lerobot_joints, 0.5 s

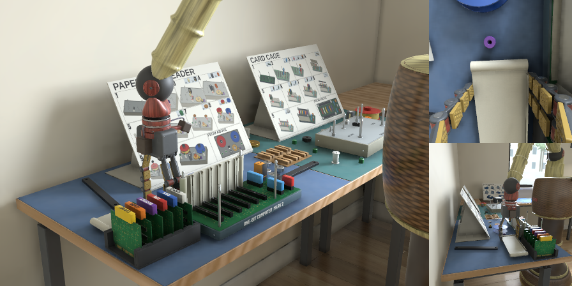R joints -33 61 22 66 0 31 -49, 602 370 27, 0 0 -100, -99 13 0, 81. Torso joints 357. Base. Camera -181 1157 538, 59 -75 -32, -79 -62 -1
{"j1.pos": -32.9, "j2.pos": 60.9, "j3.pos": 21.9, "j4.pos": 65.9, "j5.pos": -0.2, "j6.pos": 30.8, "j7.pos": -49.3, "grip.pos": 62, "t1.pos": 356.7, "forward.pos": 0.0, "left.pos": 0.0, "turn_left.pos": 0.0}

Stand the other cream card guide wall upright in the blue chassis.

{"j1.pos": -32.7, "j2.pos": 56.1, "j3.pos": 21.9, "j4.pos": 69.0, "j5.pos": 0.3, "j6.pos": 32.4, "j7.pos": -49.9, "grip.pos": 56, "t1.pos": 356.8, "forward.pos": 0.0, "left.pos": -0.1, "turn_left.pos": 0.0}
